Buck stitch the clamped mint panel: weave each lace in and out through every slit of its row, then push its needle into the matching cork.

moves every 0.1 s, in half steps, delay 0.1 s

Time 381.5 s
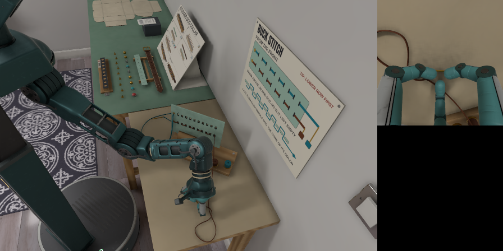C548 R520718353500600500487500599016t500484637i515508637m486508636e459683390

R500466500e498468500
R498452500e500458498
R498446500e502454498
R500452500e500456498
R500460500e500460500
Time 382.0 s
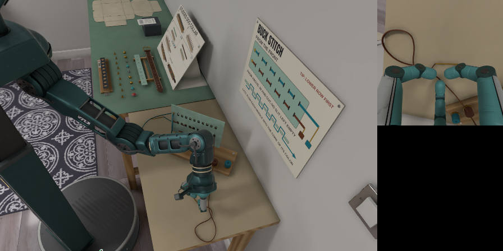C548 R520709353500600500487500599016t500484637i515508637m486508636e459675390

R500464500e498462500
R500466500e498462500
R500476500e496468502
hold
hold
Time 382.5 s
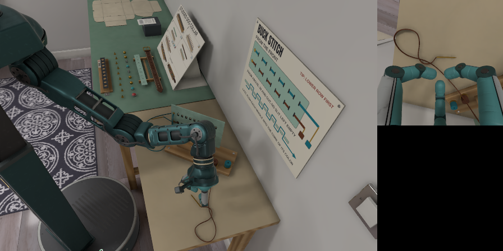C548 R520699352500600500487500599016t500484637i515508637m486508636e459664390

hold
hold
hold
R504494500505504494500
R510490501509512487500
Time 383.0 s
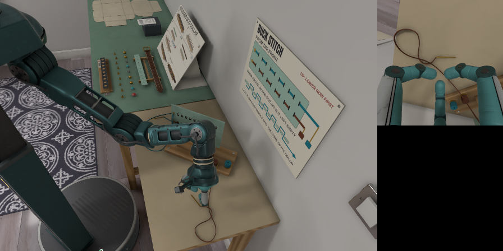C548 R520699352500600500487500599016t500484637i515508637m486508636e459664390

R518486504516520480500
R525480507521526476500
R535470512525532471500
R545460515528538465500
R550452519530542463500
